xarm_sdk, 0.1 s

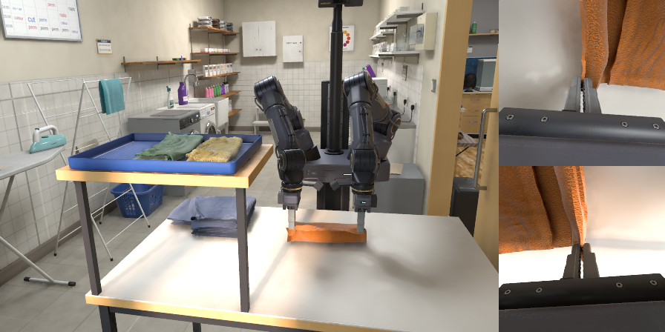R 582 -127 870, 3 -1 -100, 100 1 3, 3. L 576 94 871, 3 0 -100, -100 0 -3, 4. Base. Camera 1803 14 1415, -94 -22 -27, -21 98 -3
right.set_servo_cartesian([582.0, -126.6, 870.0, 178.5, 0.3, 90.3])
right.set_gripper_position(27)
left.set_servo_cartesian([576.2, 94.3, 871.5, -178.4, -0.1, -89.9])
left.set_gripper_position(29)
base.move(0.0, 0.0, 0.0)

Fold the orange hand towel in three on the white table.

right.set_servo_cartesian([597.5, -127.5, 855.9, 181.9, 0.2, 90.3])
right.set_gripper_position(32)
left.set_servo_cartesian([591.3, 94.3, 858.5, -181.9, 0.0, -89.9])
left.set_gripper_position(36)
